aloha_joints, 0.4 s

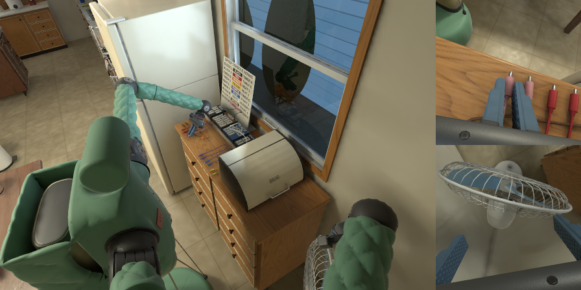R joints -18 125 26 117 122 -78 38, 622 -393 429, 0 0 -100, 0 100 0, 110. L joints 14 95 -46 95 107 -98 18, 390 765 25, -63 -22 -74, -34 94 0, 11. Torso joints 731. Base. Camera 279 -584 1142, 15 72 -68, 95 -29 -9
[0.246, 1.657, -0.800, 1.656, 1.860, -1.704, 0.316, 0.10, -0.322, 2.188, 0.459, 2.047, 2.123, -1.366, 0.660, 1.00, 0.731, 0.000, 0.000, 0.000]

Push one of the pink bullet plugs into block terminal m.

[0.337, 1.793, -0.814, 1.737, 1.910, -1.658, 0.324, 0.00, -0.322, 2.186, 0.458, 2.047, 2.122, -1.366, 0.660, 1.00, 0.732, 0.000, 0.000, 0.000]
